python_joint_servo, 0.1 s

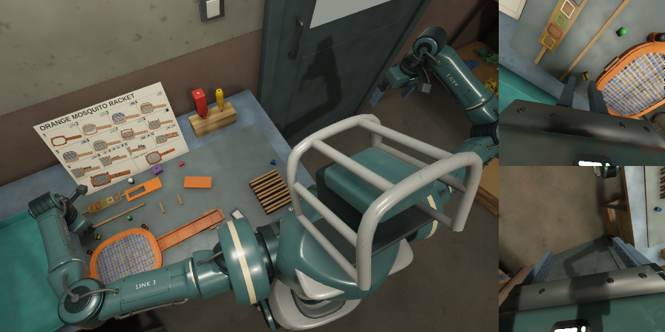R joints 126 74 -99 102 -74 113 -149, 382 -398 325, 0 0 -100, 0 100 0, 110. L joints 66 90 -77 73 -87 80 -70, 342 649 91, 0 0 -100, -79 -62 0, 25. Torso joints 379. Base. Camera -31 244 989, 42 -17 -89, -32 -95 3
right.servo_j([2.193, 1.295, -1.722, 1.789, -1.299, 1.969, -2.606])
right.gripper.move(0.110)
left.servo_j([1.153, 1.576, -1.340, 1.268, -1.512, 1.397, -1.219])
left.gripper.move(0.025)
torso.move(0.379)
base.move(0.000, 0.000, 0.000)

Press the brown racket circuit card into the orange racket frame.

left.servo_j([1.174, 1.468, -1.307, 1.192, -1.559, 1.438, -1.352])
